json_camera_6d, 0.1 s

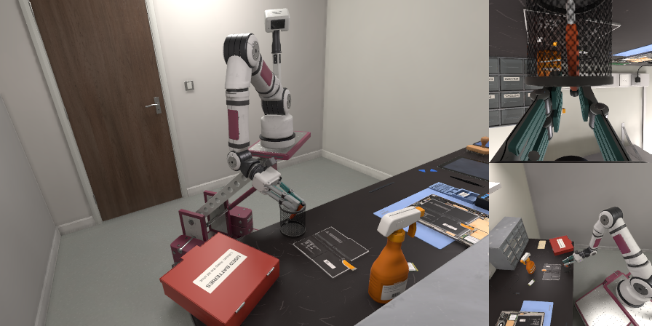R 157 120 832, 71 54 -45, 68 -34 65, 20. Camera 1413, -8 -92 -38
{"arm": {"position": [0.157, 0.120, 0.832], "rotation": [-0.200, 0.768, 0.609, 0.677, -0.341, 0.652], "gripper": 0.020}}

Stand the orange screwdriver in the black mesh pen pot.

{"arm": {"position": [0.157, 0.120, 0.832], "rotation": [-0.200, 0.768, 0.608, 0.677, -0.340, 0.652], "gripper": 0.026}}
